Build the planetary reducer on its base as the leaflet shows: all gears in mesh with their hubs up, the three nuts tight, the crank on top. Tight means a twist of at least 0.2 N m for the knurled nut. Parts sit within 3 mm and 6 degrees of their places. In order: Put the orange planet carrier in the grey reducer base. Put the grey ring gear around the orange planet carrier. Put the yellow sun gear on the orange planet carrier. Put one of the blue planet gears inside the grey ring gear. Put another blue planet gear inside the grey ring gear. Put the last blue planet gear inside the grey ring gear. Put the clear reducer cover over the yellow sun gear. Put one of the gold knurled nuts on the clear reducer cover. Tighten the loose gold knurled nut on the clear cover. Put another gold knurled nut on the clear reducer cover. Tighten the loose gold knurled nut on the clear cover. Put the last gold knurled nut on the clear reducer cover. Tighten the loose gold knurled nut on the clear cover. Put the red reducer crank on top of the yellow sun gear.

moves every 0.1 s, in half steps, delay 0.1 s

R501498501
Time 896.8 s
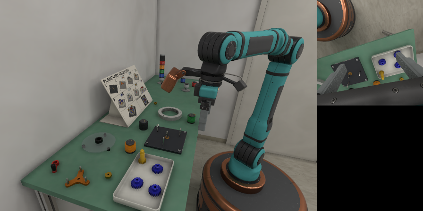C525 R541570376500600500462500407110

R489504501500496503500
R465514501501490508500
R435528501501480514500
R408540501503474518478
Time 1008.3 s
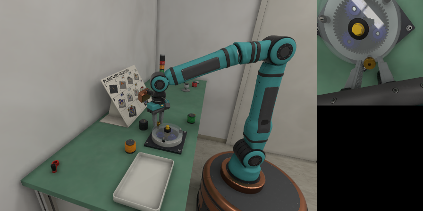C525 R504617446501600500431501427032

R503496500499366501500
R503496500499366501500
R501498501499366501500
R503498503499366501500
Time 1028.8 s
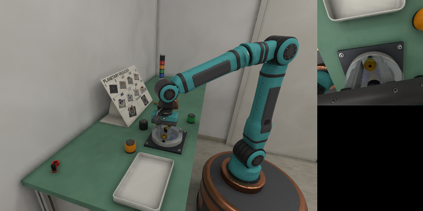C525 R511618417501600500401501511032

R501498501499364501500
R503496503499366501500
R504496501500366503500
R503496500499366501500
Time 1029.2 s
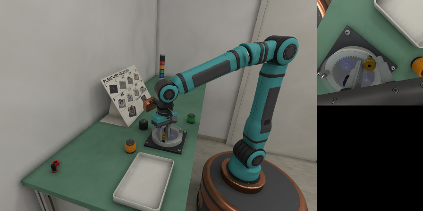C525 R511618417501600500425501434032

R503498500499364501500
R501498501500364500500
R501498501499366501500
R501496501499366501500
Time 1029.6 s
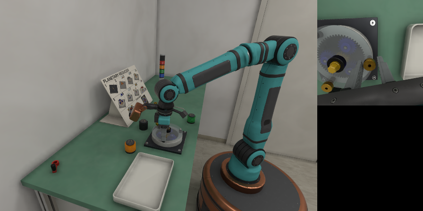C525 R511618417501600501500501400032

R501498501499366501500
R503498503500364500500
R503498503499364499500
R501496501499366499500
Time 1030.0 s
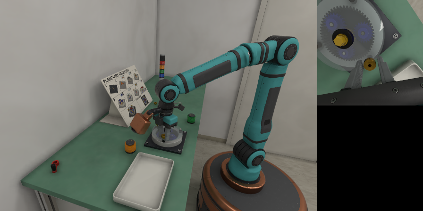C525 R511618417500600501574501433032

R501496501499366499500
R503498500500366500500
R503498500500364500500
R503498500500366500500
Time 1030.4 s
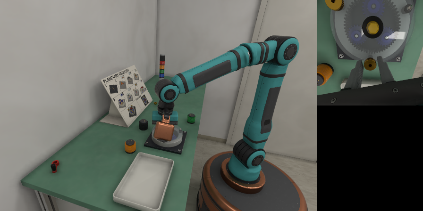C525 R511618417500600500600500509032

R501498501499366499500
R501498501499366499500
R501498501500364500500
R501496501500364500500
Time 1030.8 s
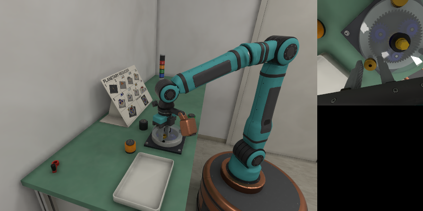C525 R511618417500600499560500580032

R503496500501372499500
R501496501501412499500
hold
R501498501500488500500
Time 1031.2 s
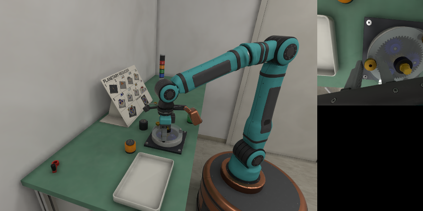C525 R511618417500600500495500600032

R503498500
hold
R503498500501500501468
hold
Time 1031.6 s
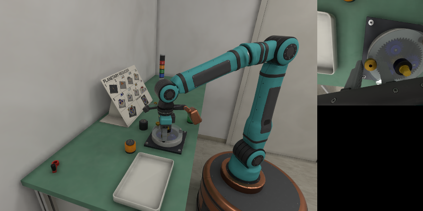C525 R511618417500600500493500600031

hold
hold
R503498500500508500500
R503498500500548500500
R503498500500592500500
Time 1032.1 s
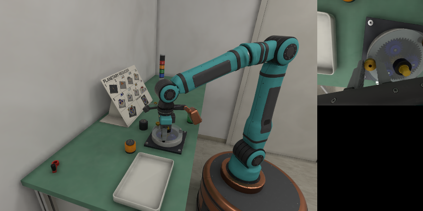C525 R511618417500600500493500600024

R503498500500622500500
R503498500500632500500
R503498500500636500500
R503496500500636500500
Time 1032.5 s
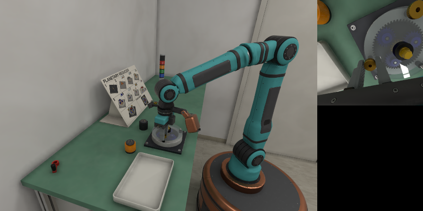C525 R511618417500600500554500584024

R503496500500636500500
R501496499500636500500
R501496499501638501500
R501496499501638501500
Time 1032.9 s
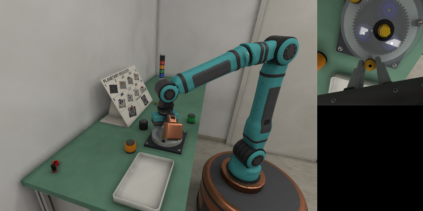C525 R511618417501600500599499516024

R501496499500636503500
R501496499500636503500
R501496499500636503500
R501496499500636503500
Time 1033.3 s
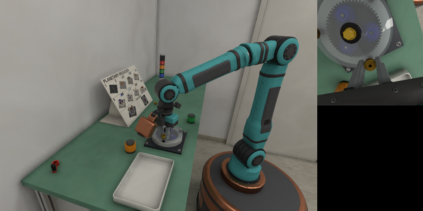C525 R511618417501600500578499437024

R501496499500636503500
R501496499501636501500
R500496500501638501500
R500496500501638501500
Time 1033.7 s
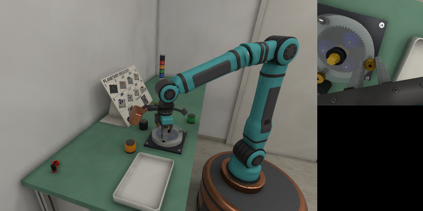C525 R511618417501600500506500400024

R500496500501636501500
R500496500503636500500
R500496500503636500500
R500496500501636499500
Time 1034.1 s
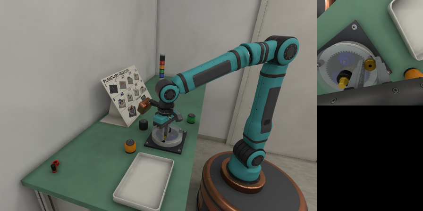C525 R511618417500600500429500429024

R501496501500636500500
R501496501500636500500
R503496500500636500500
R503496500500636500500
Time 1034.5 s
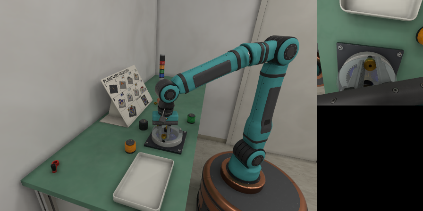C525 R511618417500600500400500505024

R503496500500636500500
R503496500500628500500
R503496500500588500500
R503496500500544500500
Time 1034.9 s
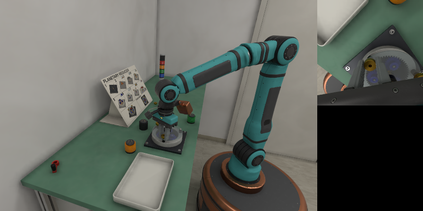C525 R511618417500600500429500571024

hold
hold
hold
R503496500500500500510
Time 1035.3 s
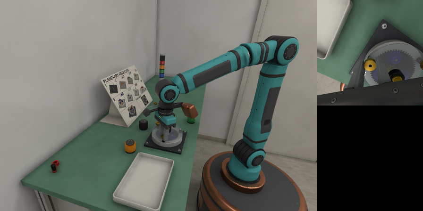C525 R511618417500600500453500588024

R503496500500500500508
hold
hold
R501498501500492500500
R501496501500452500500
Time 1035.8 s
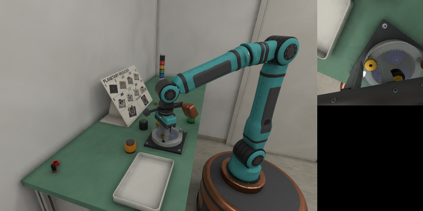C525 R511618417500600500453500588032

R501496501500408500500
R501498501500378500500
R501498501500368500500
R503498500500366500500
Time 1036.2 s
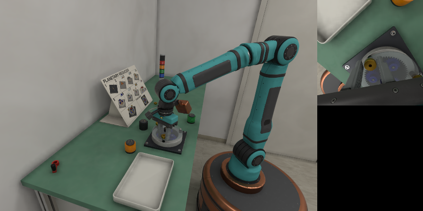C525 R511618417500600500426500567032

R503496500500364500500
R504498501500364500500
R503498503500364500500
R501498501499366501500
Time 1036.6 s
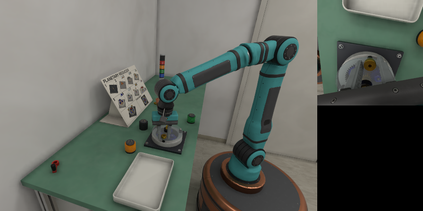C525 R511618417501600500402501480032

R501496501499366501500
R503496500499366501500
R503496500499364501500
R501498501499364501500
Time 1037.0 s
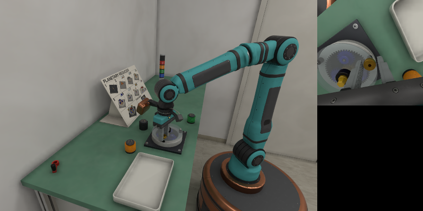C525 R511618417501600500449501414032

R501498501499366501500
R503498503500366500500
R504498501500366500500
R501498501499364499500
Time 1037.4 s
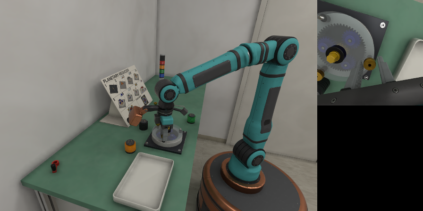C525 R511618417500600500520500402032

R501496501499364499500
R501496501499366499500
R501496501499366501500
R501498501497366500500
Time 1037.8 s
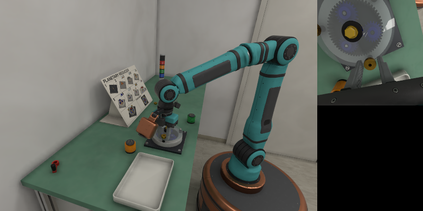C525 R511618417500600501591500459032

R501498501499364499500
R503498500501364499500
R503498500500366500500
R503498500500366500500
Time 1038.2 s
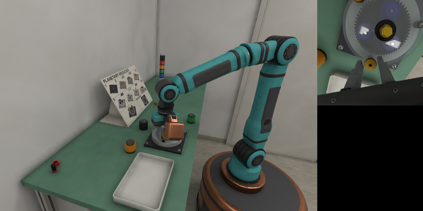C525 R511618417500600500595500530032

R501498501500366500500
R501498501501364499500
R501496501501372499500
R501496501500412500500
